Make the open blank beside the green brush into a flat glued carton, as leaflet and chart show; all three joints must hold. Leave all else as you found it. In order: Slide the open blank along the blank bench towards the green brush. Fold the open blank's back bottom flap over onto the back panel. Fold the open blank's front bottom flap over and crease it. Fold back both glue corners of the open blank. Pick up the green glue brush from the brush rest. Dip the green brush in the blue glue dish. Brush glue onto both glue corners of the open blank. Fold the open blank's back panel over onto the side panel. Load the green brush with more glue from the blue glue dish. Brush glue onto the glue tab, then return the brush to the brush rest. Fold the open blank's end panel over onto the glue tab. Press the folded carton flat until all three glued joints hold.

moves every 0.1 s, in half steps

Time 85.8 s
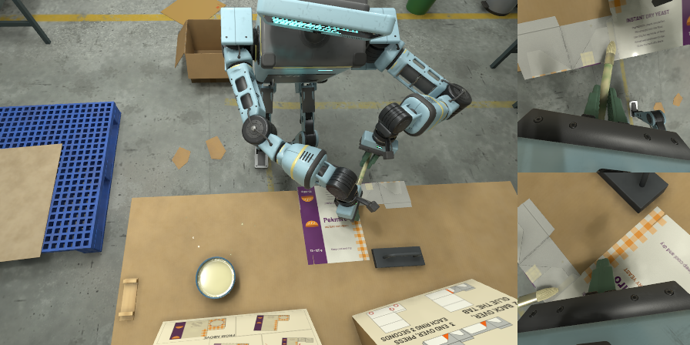C564 R593728317547585476456500410000e509692379 L605720363491597476406500535014e676686410

L499502531
L502502504
L502502477
L501502463
L502502462e488496486
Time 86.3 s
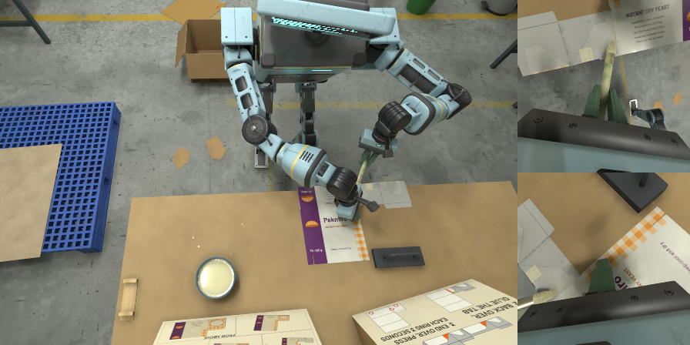C564 R593728317547585476456499410000e509692379 L605720363491597477406500535014e676687410

L502502462e488494486
L502502462e488498486
L504502463e489498488
L504502469
L501502493
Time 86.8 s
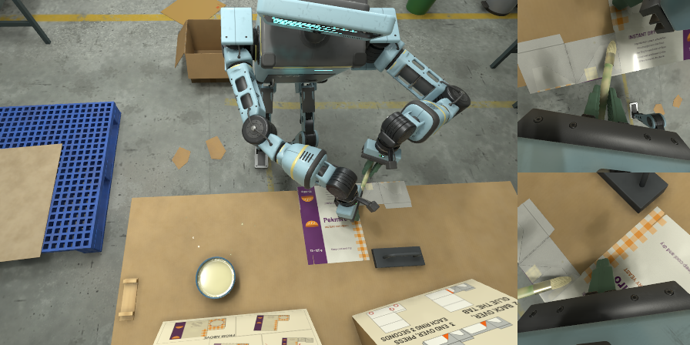C564 R593728317547585476456500410000e509692379 L606720354491597477407500535014e673686407

L499502518
L499502534
L498502536
L498502536
L498502536
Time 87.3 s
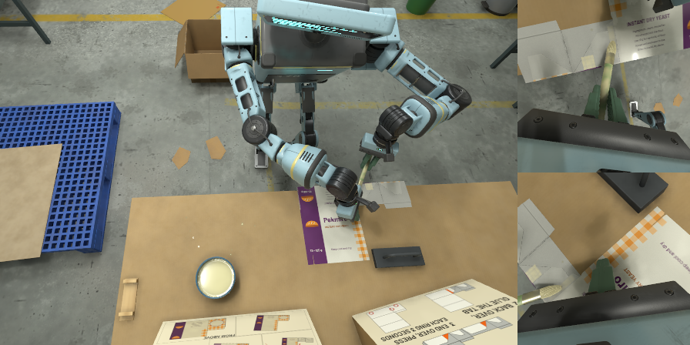C564 R593728317547585476456500410000e509692379 L606720362491597476406500535014e676686410

L499504534
L499504528
L500502506
L502502480
L502502464
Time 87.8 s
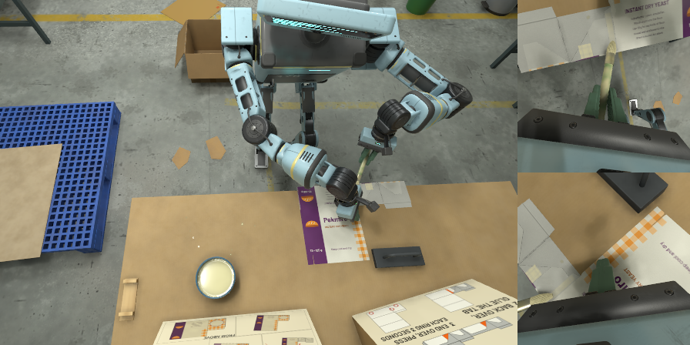C564 R593728317547585476456499410000e509692379 L605720365491597476406500535014e677686411

L504504460
L504504460
L502502462
L502502462
L503504467
